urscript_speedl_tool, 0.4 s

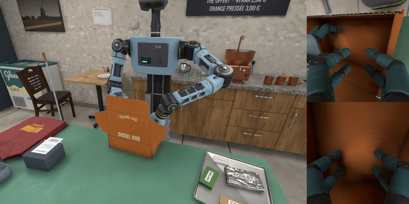R -137 567 729, 0 100 0, -20 0 -98, 58, tips 18 -37 131, 19 37 131, -19 36 131, -19 -35 131. L -19 490 688, -44 88 16, 83 47 -29, 27, tips 18 21 131, 19 -22 131, -19 -21 131, -19 21 131. Base. Camera 1364, 1 41 91, 100 -2 0

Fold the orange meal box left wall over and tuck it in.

speedl(in_tool([0.000, -0.001, 0.000, 0.00, 0.00, 0.00]), a=5) # right
rq_move(120) # right
set_thumb([0.000, 0.000, 0.000]) # right
set_index([0.000, 0.000, 0.000]) # right
set_middle([0.000, 0.000, 0.000]) # right
set_ring([0.000, 0.000, 0.000]) # right
speedl(in_tool([0.000, 0.012, 0.027, 0.00, 0.00, 0.00]), a=5) # left
rq_move(192) # left
set_thumb([0.000, 0.003, 0.001]) # left
set_index([0.000, 0.000, 0.000]) # left
set_middle([0.000, 0.000, 0.000]) # left
set_ring([0.000, 0.000, 0.000]) # left
set_base([0.000, 0.000, 0.000])
